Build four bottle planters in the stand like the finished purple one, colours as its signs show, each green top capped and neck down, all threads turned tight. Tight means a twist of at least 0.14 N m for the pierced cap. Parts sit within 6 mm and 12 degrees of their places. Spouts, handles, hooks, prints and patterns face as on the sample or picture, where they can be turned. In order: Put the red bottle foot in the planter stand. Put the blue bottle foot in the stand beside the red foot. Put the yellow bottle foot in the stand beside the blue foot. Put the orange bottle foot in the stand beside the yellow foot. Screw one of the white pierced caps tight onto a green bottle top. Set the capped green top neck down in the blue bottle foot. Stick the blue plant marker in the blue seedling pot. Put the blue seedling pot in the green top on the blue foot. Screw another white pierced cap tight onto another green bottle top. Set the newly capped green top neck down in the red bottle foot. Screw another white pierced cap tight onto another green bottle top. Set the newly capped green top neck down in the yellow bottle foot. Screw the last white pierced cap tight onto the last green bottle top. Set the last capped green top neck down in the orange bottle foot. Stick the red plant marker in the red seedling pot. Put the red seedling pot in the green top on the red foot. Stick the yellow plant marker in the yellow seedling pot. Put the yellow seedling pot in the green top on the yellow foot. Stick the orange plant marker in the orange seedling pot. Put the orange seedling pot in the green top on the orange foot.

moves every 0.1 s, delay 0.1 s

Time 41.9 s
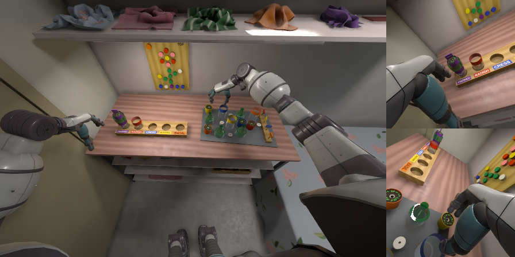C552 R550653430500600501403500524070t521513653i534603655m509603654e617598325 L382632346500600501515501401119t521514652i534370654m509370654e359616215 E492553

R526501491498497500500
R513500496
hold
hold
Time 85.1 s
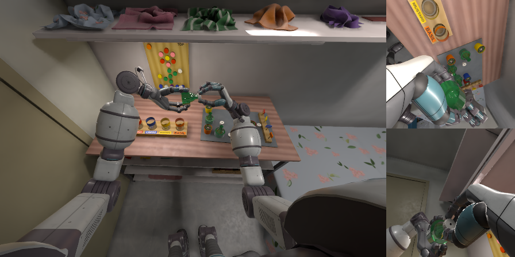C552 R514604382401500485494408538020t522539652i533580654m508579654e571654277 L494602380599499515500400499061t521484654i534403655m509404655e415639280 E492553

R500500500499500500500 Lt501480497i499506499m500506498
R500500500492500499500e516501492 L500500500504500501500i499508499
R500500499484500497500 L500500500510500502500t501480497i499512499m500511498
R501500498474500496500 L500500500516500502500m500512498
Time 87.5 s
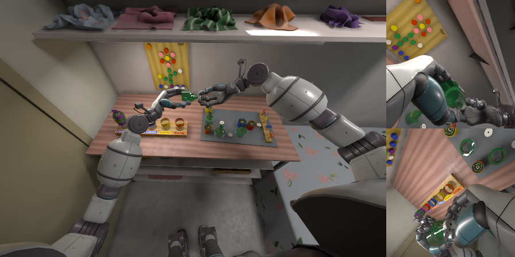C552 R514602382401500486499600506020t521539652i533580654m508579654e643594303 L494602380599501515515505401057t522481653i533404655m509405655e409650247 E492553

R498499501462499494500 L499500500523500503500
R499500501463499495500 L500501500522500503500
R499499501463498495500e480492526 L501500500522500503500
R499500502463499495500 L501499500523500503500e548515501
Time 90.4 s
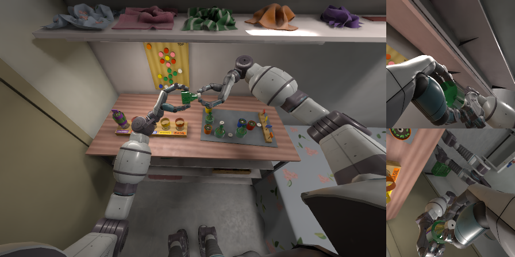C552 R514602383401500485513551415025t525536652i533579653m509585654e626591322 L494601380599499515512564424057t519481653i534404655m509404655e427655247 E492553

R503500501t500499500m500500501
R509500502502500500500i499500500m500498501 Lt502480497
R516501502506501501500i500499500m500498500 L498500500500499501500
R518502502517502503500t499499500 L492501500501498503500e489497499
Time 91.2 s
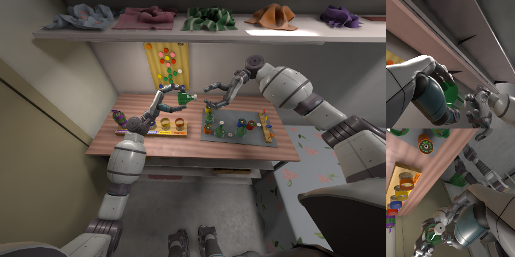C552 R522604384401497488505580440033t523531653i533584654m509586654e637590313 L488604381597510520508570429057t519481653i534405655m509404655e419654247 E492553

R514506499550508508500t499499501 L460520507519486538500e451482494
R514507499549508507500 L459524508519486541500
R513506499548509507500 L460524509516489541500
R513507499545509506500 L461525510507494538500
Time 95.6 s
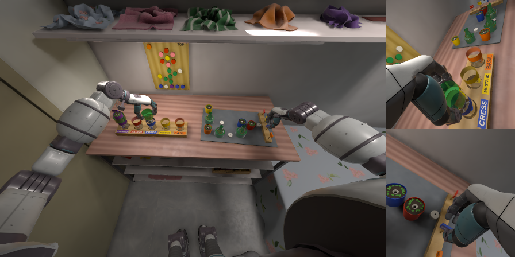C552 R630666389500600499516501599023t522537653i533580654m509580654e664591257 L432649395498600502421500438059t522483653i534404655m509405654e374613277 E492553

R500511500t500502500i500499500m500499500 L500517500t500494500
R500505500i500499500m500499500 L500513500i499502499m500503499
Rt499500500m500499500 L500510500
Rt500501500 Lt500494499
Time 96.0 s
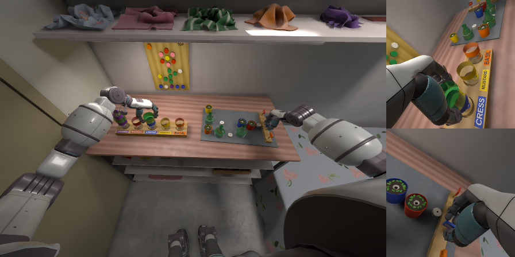C552 R630670390500600499516501599020t522539653i533578654m509579654e663594257 L432656395499600502421500438060t522484654i534403654m509404655e375615276 E492553

Rt500502499i500499500
Rt500499500i500500501 Lt500495499
Lm501502500
hold
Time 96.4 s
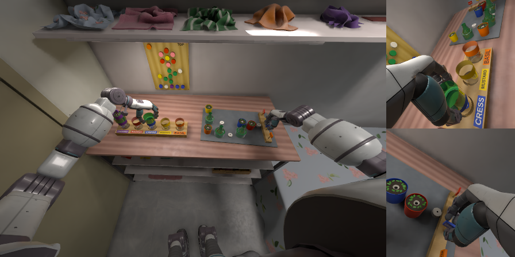C552 R630670390500600499516501599019t521539653i533578655m509578654e663594257 L432656396498600502421500438060t522484653i533403654m509404654e375616276 E492553

hold
hold
L499500500
hold
hold
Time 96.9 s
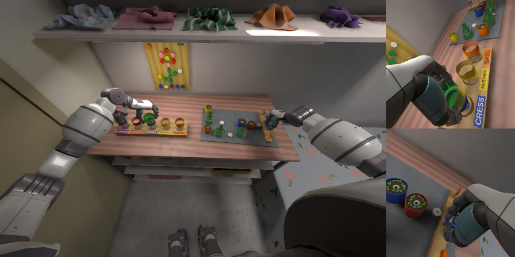C552 R630670389500600499516501599020t521538653i533578655m509578654e663594257 L432656395498600502421500438061t522484653i533403654m509404655e375616276 E492553

hold
Rt500503500i500495499m500497500 Lt500497500i500501500m500501500
Rt500504500i500493499m500496500 Lt500501500i500501500m500501500
Rm500496500 Li500499500m500499500
Rt500504500i500495500m500496500 Lt500501500
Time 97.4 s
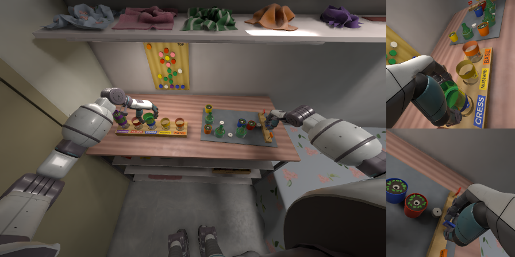C552 R630670389500600499516501599013t521541653i533573654m509575654e663594257 L432656395498600502421500438062t522486653i534402654m509403655e375616275 E492553

Rt500503500i500496500m500496500 Li500498500m500498500
Rt500503500i500496500m500496500 Lt500501500i500498500m500498500
Rt500504500i500495500m500495500 Lt500505500i500495500m500495500
Rt500504500i500496500m500495500 Lt500508500i500492500m500490500
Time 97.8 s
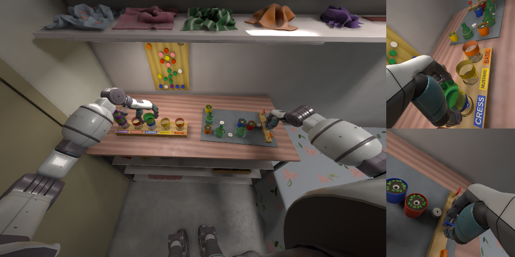C552 R630670389500600499516501599005t522544653i533568654m509571654e663594257 L432656395498600502421500438065t522486653i534400654m509401655e375616275 E492553

Rt500499500i501500500m500498500 Lt500505500m500492500
R500501500t501508497i499497498m500498498
Rt502516494i498493497m500495496
Rt502523492i497490496m499492495
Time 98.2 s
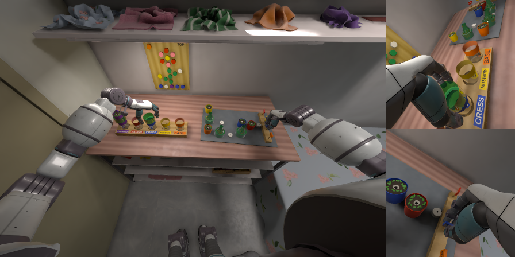C552 R630670390500600499516501599003t522545653i534567654m509569654e663594257 L432656395498600502421500438079t522492653i534393654m509393655e375616276 E492553

R500496500t502520493m499491496
R500488500
R498477501i498489496 L500499500
R495467502 L500498500
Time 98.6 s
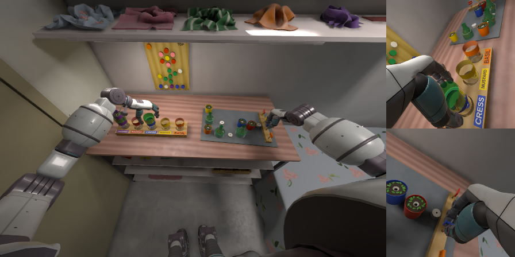C552 R630667389500600499516501599001t521547652i533567654m509568654e663593257 L432656395498600502421500438079t522492653i534393654m509393655e375616275 E492553

R482465506500502500500 L500495500
R463472512501505500500 L500491500
R446484517502507499500 L500483500
R439493520502507499500 L500472500
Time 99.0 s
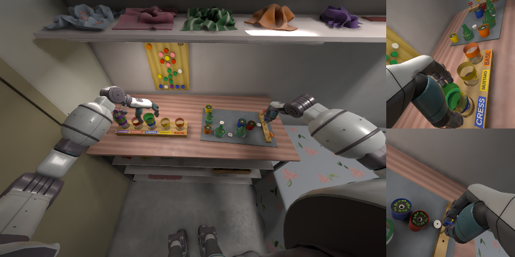C552 R620655393500600500521500598001t521547652i533567654m509568654e663592261 L432654396498600502421500438079t522492653i534393654m509393655e375615276 E492553

R440498520502507499500 L500460497501501499500
R446500517502506499500 L500451492503503496500
R457500513502505499500 L498466480506506492500e480493479
R469499509502504500500 L494497466511510486500e477506454
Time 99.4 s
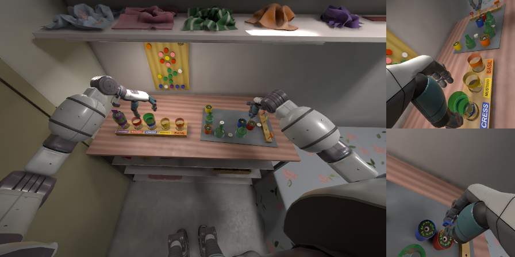C552 R597654400502600503530497595001t521547652i533567654m509568654e649610273 L432637393502600505420504441079t522492653i534393654m509393655e372611276 E492553

R480500505 L492527456514513483500
R490500502 L491539455516513482500
L492539459516512483500
R501501501 L494539463515511486500
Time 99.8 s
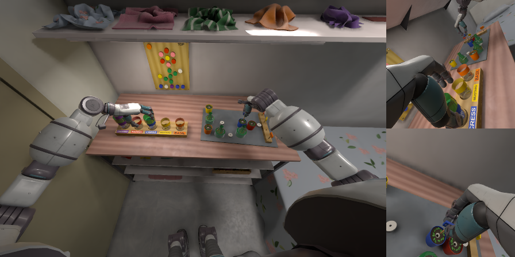C552 R590653402502600504533495594001t521547652i533567654m509568654e642616278 L431645378525594523415533459079t522492653i534393654m509392655e365616254 E492553

R501501501 L496535469513509488500
R500500501500500499500 L497528476511507491500
L497521483507505494500
L498511491504503497500
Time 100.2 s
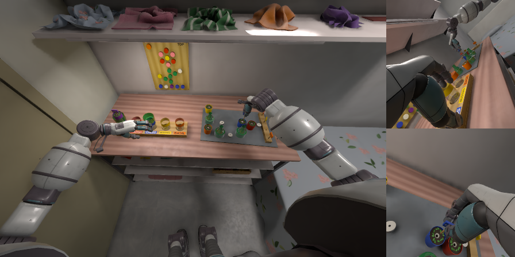C552 R590653402502600504533495594001t521547652i533567654m509568654e642616278 L429657366543583535418552477079t522492653i534393654m509392655e369626236 E492553

hold
hold
hold
hold
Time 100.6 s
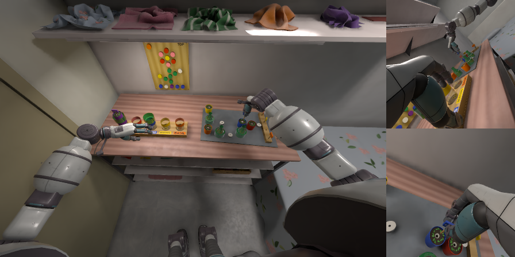C552 R590653402503600504533495594001t521547652i533567654m509568654e642616278 L429659365545582536418554479079t522492653i534393654m509392655e371628233 E492553

L500500500
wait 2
R500506500 L500501499
R500512500
R500518499
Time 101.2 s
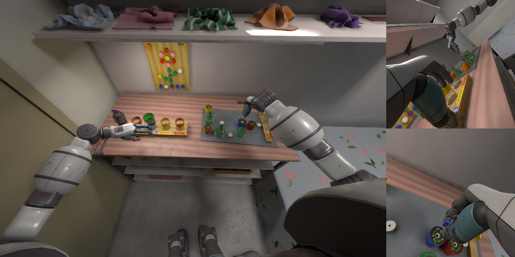C552 R590655402503600504533495594001t521547652i533567654m509568654e642616278 L429659365544582536418553479079t522492653i534393654m509392655e371628233 E492553

R500520500
R500520500e498504496
R500518500e498503497
R500516500e498503497
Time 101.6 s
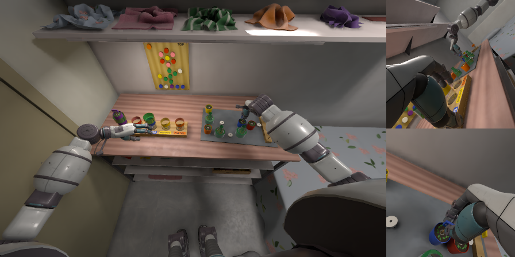C552 R590662403503600504532495594001t521547652i533567654m509568654e640618277 L429659365544582536418553479079t522492653i534393654m509392655e371628233 E492553

R500513499
R500508500
hold
hold
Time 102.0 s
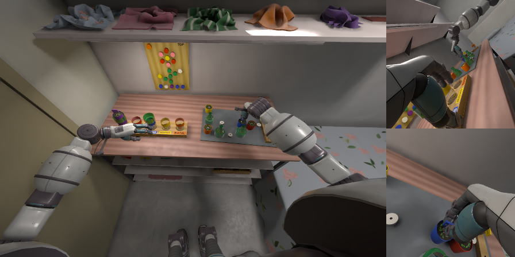C552 R590666403502600505533495594000t521547652i533567654m509568654e640619277 L429659365545582536418554479079t522492653i534393654m509392655e371628233 E492553

L501500501
Rt501514495i498492496m500494497
R500501500t500505499i499497499m500498499
R500500500t500499500i500501500m500501500
R500499500
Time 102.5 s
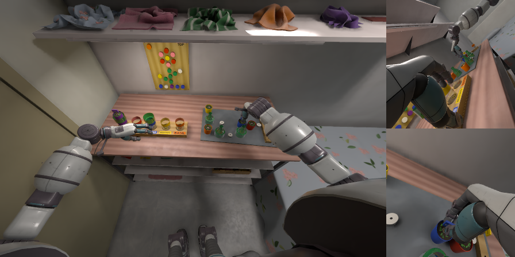C552 R590666403503600504533495594002t521546653i533568654m509569654e640619276 L429660365545582536418553479079t522492653i534393654m509392655e371628233 E492553

R500498500t500499500i500501500m500501500
R500495500i500501500m500501500
R500492500499500501500t500498500i500503500m500503500
R500488500t500493500i500508500m500507500
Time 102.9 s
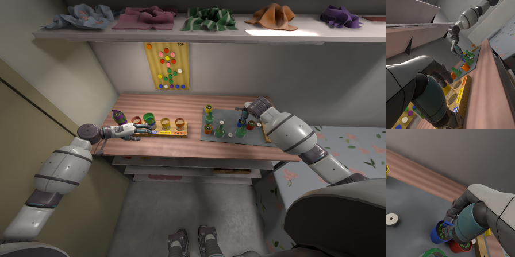C552 R590664402503600504533495594005t521544653i533569655m509571654e640619276 L429659365544582536418553479079t522492653i534393654m509392655e371628233 E492553

R500487500499499500500t500489500i500512500m500510500
R500488500499493500500t500487500i500513500m500512500
R501490500499487500500t500488500i500513500m500512500
R501495500499483500500t500488500i500512500m500512500
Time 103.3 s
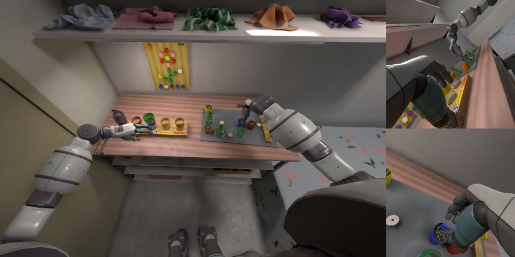C552 R590660402502600503527497596029t521533653i533582655m509582654e642617277 L429659365545582536418554479079t522492653i534393654m509392655e371628233 E492553

R501500500499482500500t500488500i500511500m500511500
R501503500498481500500t500488500i500511500m500511500
R500503500499481501500i500508500m500508500
R500503501499481501500
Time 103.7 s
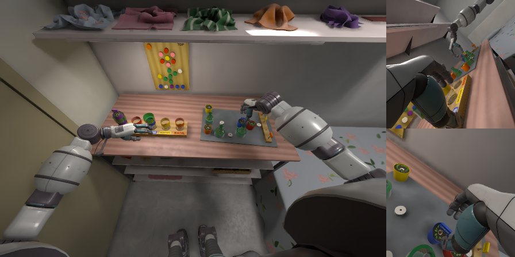C552 R590659403502600501501499600057t521519653i533596655m509596654e647610277 L429659365544582536418553479079t522492653i534393654m509392655e371628233 E492553

R501504500499482501500
R500504500499482501500
R500506500499482501500
R500507500499481500500
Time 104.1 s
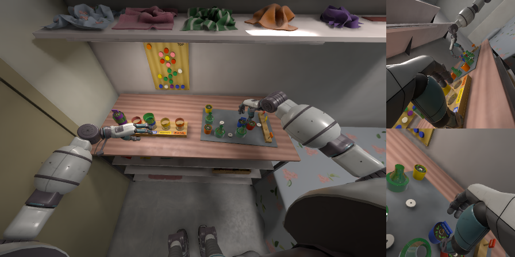C552 R589661402501600500475500597063t521516653i533599655m509599654e651604277 L429659365544582536418553479079t522492653i534393654m509392655e371628233 E492553

R501507500499483500500
R501504500499489501500
hold
hold
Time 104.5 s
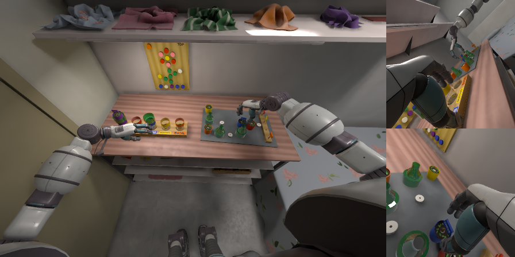C552 R590663403501600500456501590063t521516653i533599655m509599654e653600279 L429659365544582536418553479079t522492653i534393654m509392655e371628233 E492553

hold
R500507500
R500514500
R500520499
R500520499
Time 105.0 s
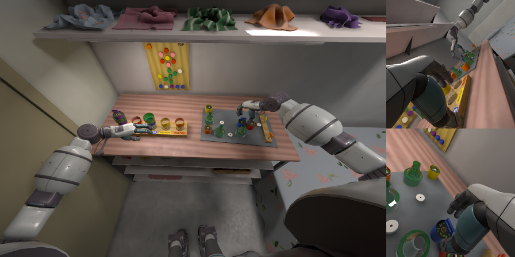C552 R590665403500600499456501590063t521516653i533599655m509599654e652601279 L429659365544582536418553479079t522492653i534393654m509392655e371628233 E492553

R500516500
R500512500
hold
hold
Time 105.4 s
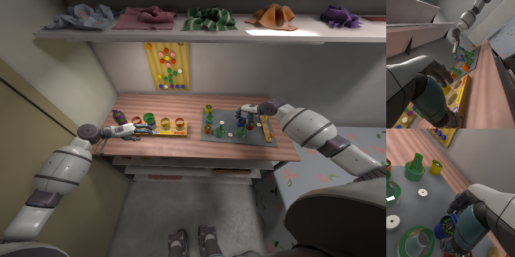C552 R590672402500600499457501590063t521516653i533599655m509599654e651604279 L429659365544582536418553479079t522492653i534393654m509392655e371628233 E492553

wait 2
Rt500503500i500498500m500499500
Rt500507500i500495500m500496500
hold
Ri500495500m500496500
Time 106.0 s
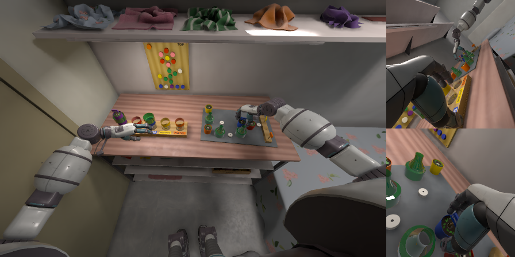C552 R590673402500600499457501590059t521519653i533597655m509598654e651604279 L429659365544582536418553479079t522492653i534393654m509392655e371628233 E492553

Rt500503500i500495500m500496500
Rt500503500i500495500m500496500
Rt500503500i500495500m500496500
Rt500498500i501500500m500496500
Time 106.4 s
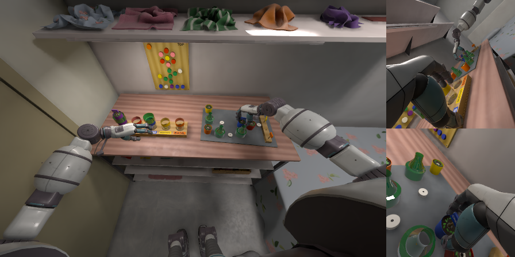C552 R590673402500600499457501590049t521523653i533592655m509593654e651604279 L429659365544582536418553479079t522492653i534393654m509392655e371628233 E492553

Ri500501500m500496500
Rt501500500i500499500m500501500
Rt501506500i500497500m500501500
Rt501510499i500495499m500499499
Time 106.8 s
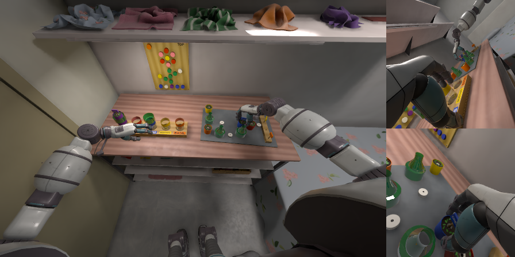C552 R590673402500600499457501590049t521521653i534591655m509590654e651604279 L429659365544582536418553479079t522492653i534393654m509392655e371628233 E492553

R500499500t501510499i500494499m500496499
R500493500i499494499
R498484500t500509499i499493499
R489474500
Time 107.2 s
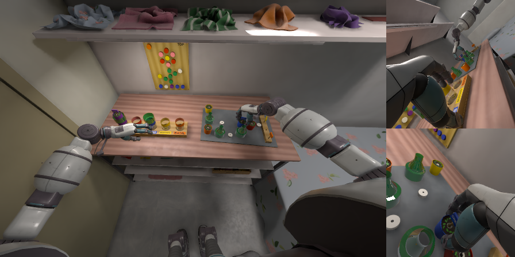C552 R590671402500600499457501590046t521524653i534590655m509590654e651604278 L429659365544582536418553479079t522492653i534393654m509392655e371628233 E492553

R477470499500499500500
R457473498500498500500t501509499
R442480497499497500500
R432485497499497500500
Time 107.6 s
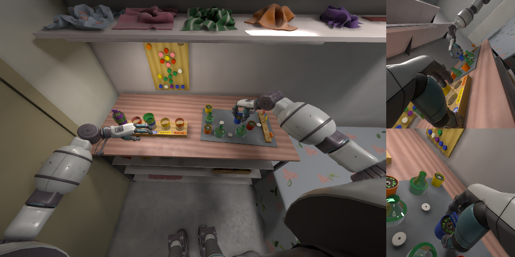C552 R577660402500600499455501589045t520524653i534590655m509589654e650603282 L429659365544582536418553479079t522492653i534393654m509392655e371628234 E492553

R432486498500497500500
R432487497500497500500
R432486497500497500500
R432486497500497500500
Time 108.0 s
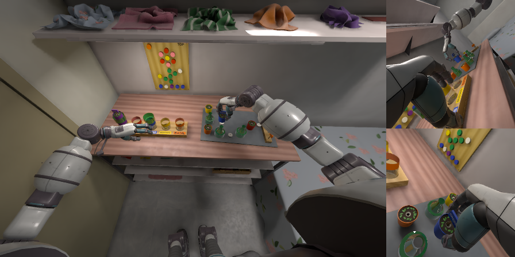C552 R550655400501600499451501587044t521525653i534590655m509587653e638612291 L429659365544582536418553479079t522492653i534393654m509392655e371628233 E492553

R432486497500496500500
R432487497500496500500e459513529
R432486497500497501500e457511529
R432486496500497501500e454510528
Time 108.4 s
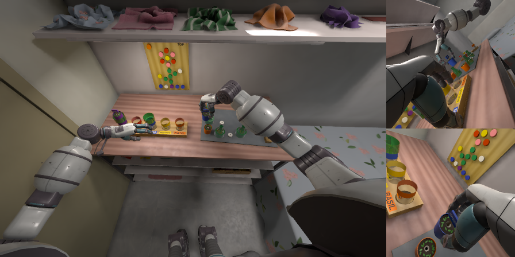C552 R522649399501600499447501585044t520525653i534590655m509587653e621619303 L429659365544582536418553479079t522492653i534393654m509392655e371628233 E492553

R432487496500497500500e451509527
R432487497501497500500t503508499m500499500e449507527
R432487497501497500500e448504526
R432486497500497500500
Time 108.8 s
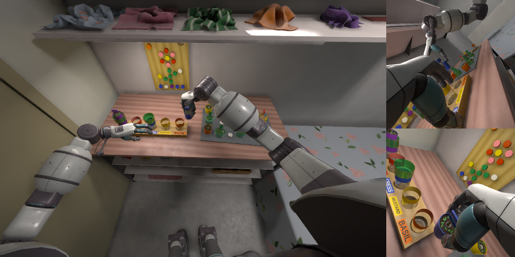C552 R494644398501600499444501583044t521525653i534590655m509587653e601622314 L429659365544582536418553479079t522492653i534393654m509392655e371628233 E492553

R432485497500497501500
R432486496500497501500
R433488496501497500500
R433486497501497500500
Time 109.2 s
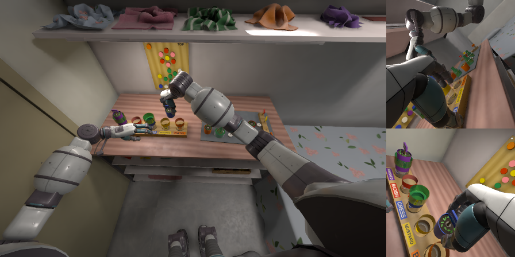C552 R466638396501600498440502580044t522525653i534590655m509587653e579622324 L429659365544582536418553479079t522492653i534393654m509392655e371628233 E492553

R433487497500497501500
R439489497500497501500e450488513
R449494497e459488509
R466503498501499500500
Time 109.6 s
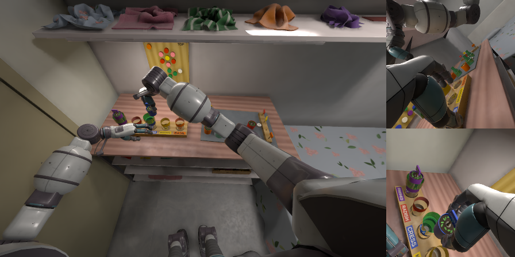C552 R440633395501600498437502578044t522525653i534590655m509587653e556618330 L429659365544582536418553479079t522492653i534393654m509392655e371628233 E492553

R482511499501499501500
R494511500
hold
hold
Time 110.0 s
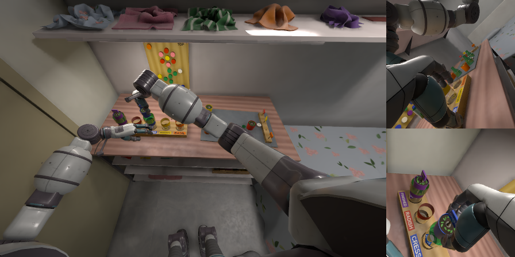C552 R432637395500600499436501577044t522525653i534590655m509587653e548617330 L429659365545582536418553479079t522492653i534393654m509392655e371628233 E492553

hold
hold
hold
R502505501t500506499i499495499m500501500
